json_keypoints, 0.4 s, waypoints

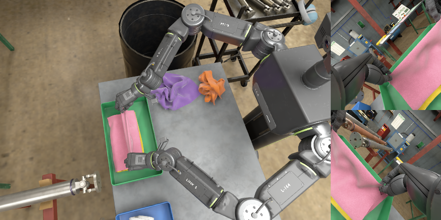R 678 -153 940, 30 8 -95, 92 24 31, 0, tips 14 31 105, 19 42 105, 3 42 104, -11 38 102, -24 40 92. L 678 70 940, 29 -8 -95, -92 24 -30, 0, tips 13 -33 105, 18 -44 106, 3 -41 105, -11 -38 102, -23 -40 92. Base. Camera 621 211 1809, -14 -35 -93, -97 23 6
{"right": {"points": [642.2, -162.1, 1054.5, 668.9, -155.1, 937.3, 687.4, -150.3, 943.5], "thumb": [14.1, 31.0, 104.7], "index": [19.2, 42.0, 105.3], "middle": [3.4, 41.7, 104.3], "ring": [-10.6, 38.2, 102.3], "little": [-23.6, 40.2, 91.8]}, "left": {"points": [643.0, 79.1, 1054.9, 668.8, 72.5, 937.5, 687.2, 67.7, 943.5], "thumb": [13.4, -32.9, 104.9], "index": [17.8, -44.1, 106.1], "middle": [3.0, -40.9, 104.8], "ring": [-10.8, -38.3, 102.3], "little": [-23.2, -39.6, 91.5]}, "base": [0.0, 0.0, 0.000]}

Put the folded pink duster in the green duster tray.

{"right": {"points": [671.6, -162.9, 1015.4, 708.2, -154.9, 901.0, 726.2, -151.0, 908.7], "thumb": [14.7, 47.9, 98.2], "index": [17.1, 32.9, 101.4], "middle": [3.7, 38.8, 102.9]}, "left": {"points": [672.6, 79.6, 1015.4, 708.3, 72.0, 900.6, 726.4, 68.0, 908.3], "thumb": [14.1, -49.6, 98.5], "index": [16.6, -32.2, 101.1], "middle": [3.4, -38.2, 103.4]}}
